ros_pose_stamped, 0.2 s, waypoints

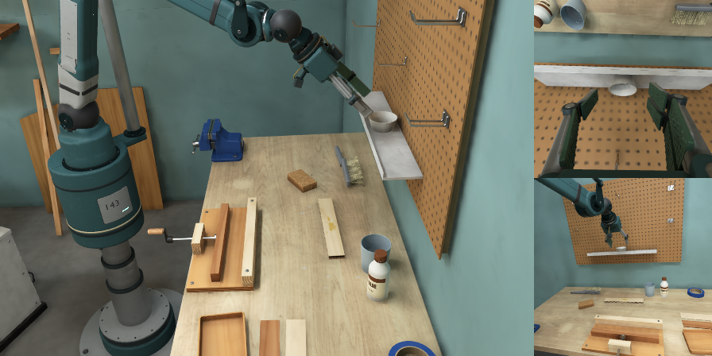R 897 466 432, 48 48 -73, -71 70 0, 107. Camera 1638 -578 992, -63 57 -53, 69 72 -6
pose: {position: {x: 0.8965, y: 0.4665, z: 0.4324}, orientation: {x: -0.358, y: 0.859, z: 0.139, w: 0.338}}
gripper: {position: 0.1066}

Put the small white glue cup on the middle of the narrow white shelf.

pose: {position: {x: 0.8666, y: 0.4363, z: 0.4566}, orientation: {x: -0.358, y: 0.859, z: 0.139, w: 0.337}}
